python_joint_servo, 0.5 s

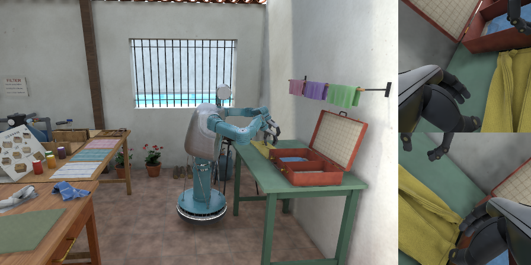R joints 97 52 -72 123 60 -81 56, 544 -178 108, 0 0 -100, 97 23 0, 36, tips 15 22 124, 21 73 125, 4 72 126. L joints 102 23 -75 98 60 -79 49, 597 22 120, -1 1 -100, -91 42 1, 36, tips 15 -21 124, 21 -72 125, 4 -72 125. Torso joints 153. Base. Camera 249 -1935 682, -14 95 -27, 99 14 0
right.servo_j([1.694, 0.909, -1.256, 2.145, 1.054, -1.417, 0.975])
right.gripper.move(0.036)
right.move_thumb(0.015, 0.022, 0.124)
right.move_index(0.021, 0.073, 0.125)
right.move_middle(0.004, 0.072, 0.126)
left.servo_j([1.774, 0.395, -1.312, 1.706, 1.047, -1.385, 0.853])
left.gripper.move(0.036)
left.move_thumb(0.015, -0.021, 0.124)
left.move_index(0.021, -0.072, 0.125)
left.move_middle(0.004, -0.072, 0.125)
torso.move(0.153)
base.move(0.000, 0.000, 0.000)

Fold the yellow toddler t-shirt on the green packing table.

right.servo_j([1.662, 0.924, -1.268, 2.154, 1.023, -1.389, 0.974])
right.move_thumb(0.015, 0.021, 0.124)
right.move_middle(0.004, 0.073, 0.125)
left.servo_j([1.747, 0.216, -1.295, 1.391, 1.189, -1.194, 0.374])
